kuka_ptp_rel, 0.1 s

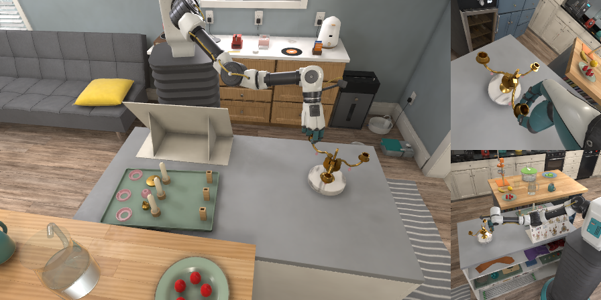R joints 41 38 55 3 -89 73, 482 -637 171, 10 16 -98, -8 -98 -16, 20, tips 14 28 124, 23 62 125, 6 63 124, -10 43 56, -22 42 51. Torso joints 462. Base. Camera 120 -1366 798, 3 74 -68, 100 -6 -3

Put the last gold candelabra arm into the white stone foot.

PTP_REL {A1 0.25, A2 -0.78, A3 -0.66, A4 -1.84, A5 0.30, A6 -0.28}
GRIP(4.9)
SET_thumb({thumb_x 0.0, thumb_y 3.0, thumb_z -1.0})
SET_index({index_x 0.7, index_y -1.3, index_z -0.6})
SET_middle({middle_x 0.0, middle_y -1.0, middle_z -0.1})
